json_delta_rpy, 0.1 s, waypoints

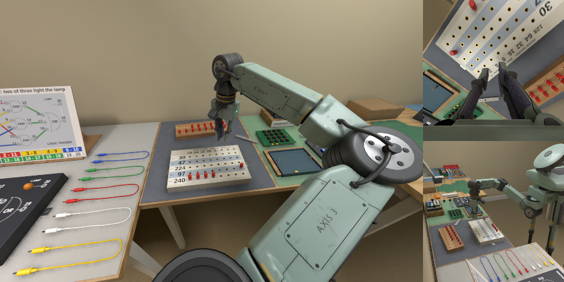R 669 -120 121, -1 0 -100, 70 72 0, 19. Base. Head -8 40. Camera 240 -12 461, 76 -11 -64, -14 -99 0

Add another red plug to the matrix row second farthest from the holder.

{"arm": {"position": {"x": 73.4, "y": 42.4, "z": 0.4}, "rotation": {"roll": -0.2, "pitch": -0.6, "yaw": -1.3}}, "base": {"forward": 0.4, "left": -0.2, "turn_left": 0.0}, "head": {"pan": 0.0, "tilt": -0.2}}
